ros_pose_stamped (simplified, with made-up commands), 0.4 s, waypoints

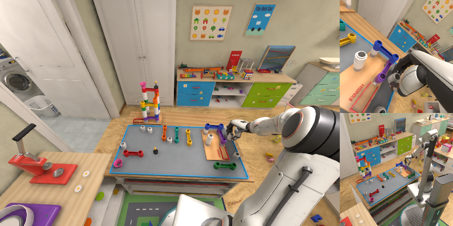R 665 -81 921, 1 -1 -100, 94 35 0, 30, tips 22 42 176, 34 94 178, 9 93 177, -15 60 80, -31 60 73. Base. Camera 21 183 1634, 70 24 -68, 32 -95 0
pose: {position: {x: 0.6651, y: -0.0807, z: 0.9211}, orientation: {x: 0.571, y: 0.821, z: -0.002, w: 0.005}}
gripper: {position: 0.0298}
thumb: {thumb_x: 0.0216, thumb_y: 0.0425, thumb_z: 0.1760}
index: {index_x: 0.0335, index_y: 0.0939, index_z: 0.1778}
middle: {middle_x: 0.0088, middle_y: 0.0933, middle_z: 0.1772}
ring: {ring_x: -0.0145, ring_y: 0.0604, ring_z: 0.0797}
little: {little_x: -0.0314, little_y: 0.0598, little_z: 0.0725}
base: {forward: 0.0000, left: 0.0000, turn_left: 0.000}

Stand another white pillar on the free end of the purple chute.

pose: {position: {x: 0.6490, y: -0.0460, z: 0.9451}, orientation: {x: 0.528, y: 0.849, z: -0.001, w: 0.000}}
gripper: {position: 0.0150}
thumb: {thumb_x: 0.0226, thumb_y: 0.0526, thumb_z: 0.1732}
index: {index_x: 0.0327, index_y: 0.0892, index_z: 0.1761}
middle: {middle_x: 0.0088, middle_y: 0.0886, middle_z: 0.1757}
ring: {ring_x: -0.0148, ring_y: 0.0608, ring_z: 0.0793}
little: {little_x: -0.0304, little_y: 0.0588, little_z: 0.0731}
base: {forward: 0.0003, left: 0.0002, turn_left: 0.000}
